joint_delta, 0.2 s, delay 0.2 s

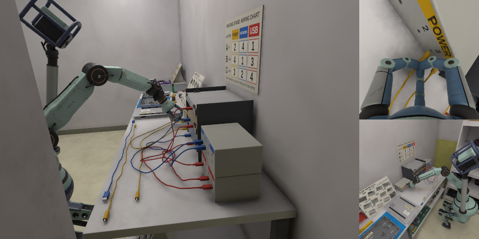R joints -33 30 75 -44 42 124, 639 295 36, 57 -6 -82, 32 -90 29, 1, tips 0 -8 133, 7 4 130, -6 7 134. Torso joints 48. Base. Camera 536 -974 448, 8 95 -31, 99 -10 -6

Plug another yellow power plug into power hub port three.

R499523459503525513499t500508494i495498497m510491491 B500500500
